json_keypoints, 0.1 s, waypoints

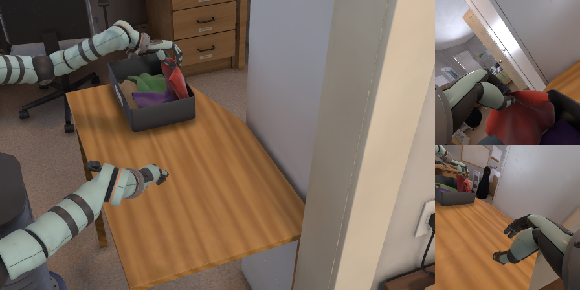R 482 -300 982, 4 45 -89, 95 25 17, 44, tips 12 11 105, 18 67 105, 3 68 105. L 734 233 962, 41 -22 -89, -91 2 -42, 0, tips 13 -34 103, 15 -47 105, 4 -46 104. Base. Camera 282 -1249 1877, 29 72 -63, 93 -37 0
{"right": {"points": [476.7, -354.3, 1088.6, 451.3, -308.0, 976.2, 512.1, -291.9, 987.2], "thumb": [12.1, 11.2, 104.6], "index": [18.2, 67.4, 105.1], "middle": [3.1, 67.9, 105.4]}, "left": {"points": [685.0, 259.5, 1068.1, 724.8, 233.5, 957.5, 742.9, 233.2, 965.9], "thumb": [12.8, -34.3, 103.4], "index": [14.8, -46.5, 105.0], "middle": [4.0, -46.1, 104.4]}, "base": [0.0, 0.0, 0.000]}

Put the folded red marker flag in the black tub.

{"right": {"points": [476.2, -354.6, 1088.3, 450.9, -308.2, 975.9, 511.7, -292.2, 987.0], "thumb": [12.3, 11.6, 104.5], "index": [18.1, 66.8, 105.2], "middle": [3.1, 67.1, 105.4]}, "left": {"points": [662.1, 260.9, 1051.2, 702.0, 234.9, 940.6, 720.1, 234.5, 949.1], "thumb": [15.4, -52.1, 95.5], "index": [17.1, -34.0, 100.0], "middle": [3.9, -41.1, 102.6]}, "base": [-0.1, -0.3, 0.000]}
